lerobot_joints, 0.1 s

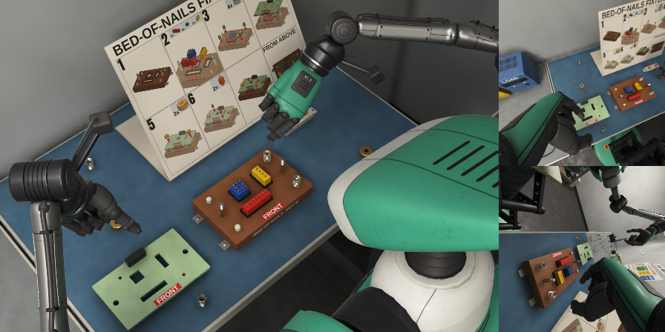R joints 105 71 -91 113 126 -59 -85, 463 -159 141, 41 19 -89, -35 94 4, 21, tips 15 22 124, 15 73 125, 6 43 74, -10 40 66, -21 39 59. L joints 88 58 -45 102 101 -107 54, 436 214 265, -47 -36 -81, -88 8 47, 19, tips 15 -23 124, 15 -70 125, 6 -44 75, -10 -40 66, -21 -39 60. Torso joints 235. Camera -102 498 1156, 42 -43 -80, -73 -68 -1
{"right_j1.pos": 105.0, "right_j2.pos": 71.0, "right_j3.pos": -90.8, "right_j4.pos": 113.0, "right_j5.pos": 126.4, "right_j6.pos": -59.3, "right_j7.pos": -84.6, "right_grip.pos": 22, "right_thumb_x.pos": 15.2, "right_thumb_y.pos": 21.8, "right_thumb_z.pos": 124.4, "right_index_x.pos": 14.9, "right_index_y.pos": 72.8, "right_index_z.pos": 125.2, "right_middle_x.pos": 5.9, "right_middle_y.pos": 43.0, "right_middle_z.pos": 73.9, "right_ring_x.pos": -10.1, "right_ring_y.pos": 40.0, "right_ring_z.pos": 65.8, "right_little_x.pos": -21.2, "right_little_y.pos": 39.3, "right_little_z.pos": 59.2, "left_j1.pos": 88.3, "left_j2.pos": 58.4, "left_j3.pos": -44.7, "left_j4.pos": 101.5, "left_j5.pos": 101.4, "left_j6.pos": -107.0, "left_j7.pos": 53.6, "left_grip.pos": 20, "left_thumb_x.pos": 14.8, "left_thumb_y.pos": -23.0, "left_thumb_z.pos": 124.5, "left_index_x.pos": 15.3, "left_index_y.pos": -70.2, "left_index_z.pos": 125.2, "left_middle_x.pos": 6.2, "left_middle_y.pos": -43.6, "left_middle_z.pos": 74.6, "left_ring_x.pos": -9.8, "left_ring_y.pos": -39.9, "left_ring_z.pos": 65.7, "left_little_x.pos": -20.9, "left_little_y.pos": -39.5, "left_little_z.pos": 59.7, "t1.pos": 235.3}

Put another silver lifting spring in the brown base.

{"right_j1.pos": 105.1, "right_j2.pos": 71.0, "right_j3.pos": -90.7, "right_j4.pos": 113.0, "right_j5.pos": 126.5, "right_j6.pos": -59.4, "right_j7.pos": -84.6, "right_grip.pos": 22, "right_thumb_x.pos": 15.2, "right_thumb_y.pos": 21.9, "right_thumb_z.pos": 124.4, "right_index_x.pos": 14.7, "right_index_y.pos": 72.3, "right_index_z.pos": 125.1, "right_middle_x.pos": 5.7, "right_middle_y.pos": 43.5, "right_middle_z.pos": 73.7, "right_ring_x.pos": -10.2, "right_ring_y.pos": 40.8, "right_ring_z.pos": 65.2, "right_little_x.pos": -21.2, "right_little_y.pos": 39.0, "right_little_z.pos": 58.6, "left_j1.pos": 94.5, "left_j2.pos": 56.3, "left_j3.pos": -53.9, "left_j4.pos": 98.4, "left_j5.pos": 103.8, "left_j6.pos": -109.1, "left_j7.pos": 47.5, "left_grip.pos": 19, "left_thumb_x.pos": 14.7, "left_thumb_y.pos": -23.1, "left_thumb_z.pos": 124.5, "left_index_x.pos": 15.0, "left_index_y.pos": -70.5, "left_index_z.pos": 125.2, "left_middle_x.pos": 5.4, "left_middle_y.pos": -43.6, "left_middle_z.pos": 74.1, "left_ring_x.pos": -9.9, "left_ring_y.pos": -40.0, "left_ring_z.pos": 65.5, "left_little_x.pos": -21.5, "left_little_y.pos": -39.5, "left_little_z.pos": 59.7, "t1.pos": 235.0}
